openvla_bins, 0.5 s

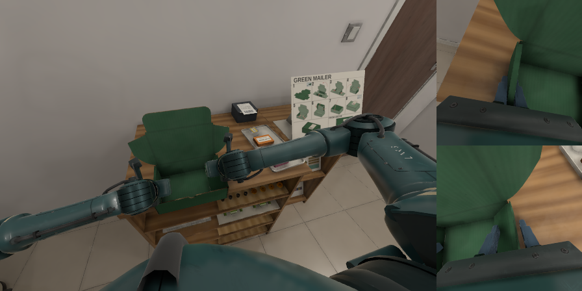R -2 80 569, -22 16 96, 96 -16 24, 43. L -211 147 539, -15 17 97, 97 -18 18, 9. Base. Head -15 42. Camera 499, 0 -74 -67

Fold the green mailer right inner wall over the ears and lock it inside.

129 143 133 130 137 127 51 128 128 128 128 128 128 18 128 128 128 128 128
